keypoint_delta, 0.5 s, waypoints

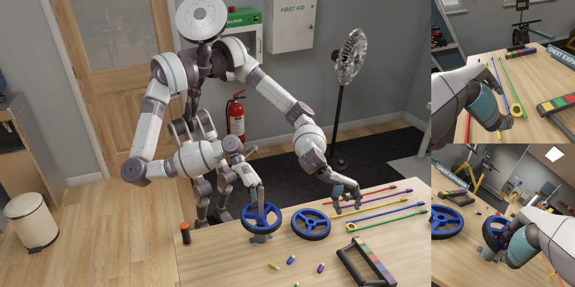R 88 877 900, 9 95 -29, 30 -30 -90, 9, tips 19 38 153, 27 67 154, 5 67 154. L 466 935 900, 10 91 -40, -97 1 -24, 38, tips 22 -18 153, 21 -98 154, 8 -54 93. Base. Camera 1774, -4 54 84, 100 8 0

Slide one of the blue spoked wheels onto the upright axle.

R500500501499500503501497494t500499500i500502500m500501500 L512536474496500499504500501t500500500i500500500m500500501 B501500500
